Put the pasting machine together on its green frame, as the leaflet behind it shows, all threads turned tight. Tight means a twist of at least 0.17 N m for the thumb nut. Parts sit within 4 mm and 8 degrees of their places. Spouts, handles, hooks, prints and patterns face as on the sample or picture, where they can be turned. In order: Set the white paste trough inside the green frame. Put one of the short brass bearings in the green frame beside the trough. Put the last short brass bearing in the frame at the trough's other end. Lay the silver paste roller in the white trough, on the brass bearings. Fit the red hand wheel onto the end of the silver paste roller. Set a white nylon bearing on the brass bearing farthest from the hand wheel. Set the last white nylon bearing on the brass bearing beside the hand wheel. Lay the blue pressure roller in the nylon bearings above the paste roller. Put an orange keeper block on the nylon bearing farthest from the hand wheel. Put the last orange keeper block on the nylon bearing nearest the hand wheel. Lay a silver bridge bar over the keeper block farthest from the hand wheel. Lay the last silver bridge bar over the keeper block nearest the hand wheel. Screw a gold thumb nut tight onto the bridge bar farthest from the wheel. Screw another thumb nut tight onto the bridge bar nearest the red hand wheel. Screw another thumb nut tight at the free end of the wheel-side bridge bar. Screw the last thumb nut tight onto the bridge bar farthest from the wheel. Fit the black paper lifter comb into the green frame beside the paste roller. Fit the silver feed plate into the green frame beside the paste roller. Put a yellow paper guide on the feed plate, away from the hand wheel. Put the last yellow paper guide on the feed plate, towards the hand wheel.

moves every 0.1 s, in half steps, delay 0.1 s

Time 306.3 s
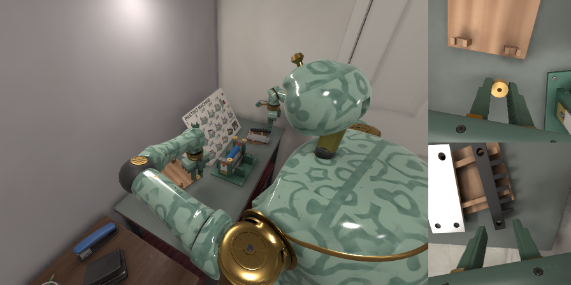C539 R580672492499600500522500598038e623612434 L481669395499600500574501567022e452596330

L563428543500466500500
L565432544500466500500
L563442546501470498500
L560454543501476498500
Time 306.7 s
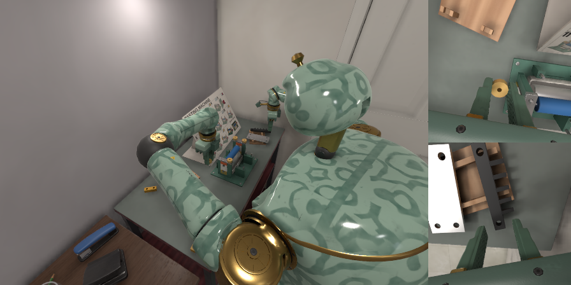C539 R580672492499600500522500598038e623612434 L495654404499600499555501584022e463585339

L549476534500482500500
L538496526502488501500
L522514515502492501500
L509522505
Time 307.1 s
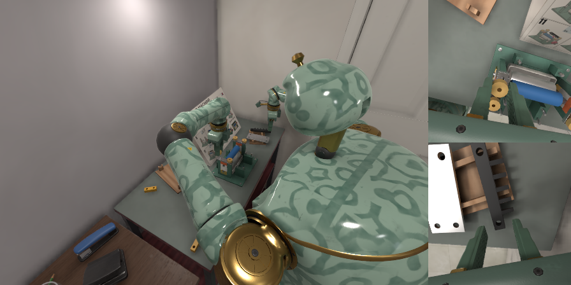C539 R580672492499600500522501598038e623612434 L505651411499600499544501590022e474583346

L503516500501498498500
hold
hold
hold
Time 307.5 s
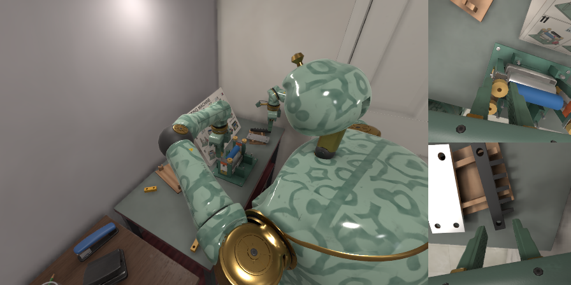C539 R580672492499600500522501598038e623612434 L505654412500600500542500591022e475584347

L498502499
L498506499
L500508500
L501510498
L501512498
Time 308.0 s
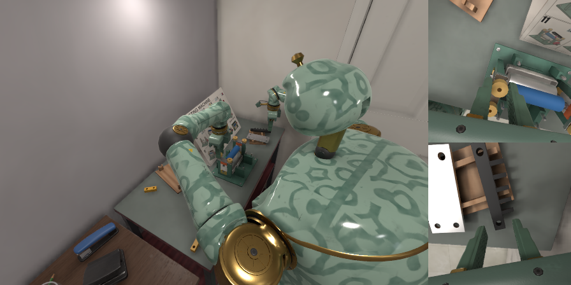C539 R580672492499600500522501598038e623612434 L505655412500600500542501591022e475585347

L498510499
L500506500
L501500498500500500500
hold
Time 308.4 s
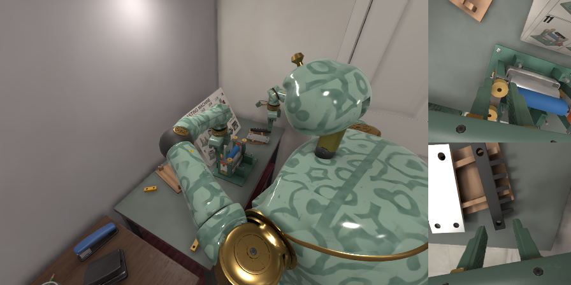C539 R580672492499600500522501598038e623612434 L505657412499600499542501591022e475586347

hold
L501500498500550500500
L503500500500600500500
L503500500500618500500
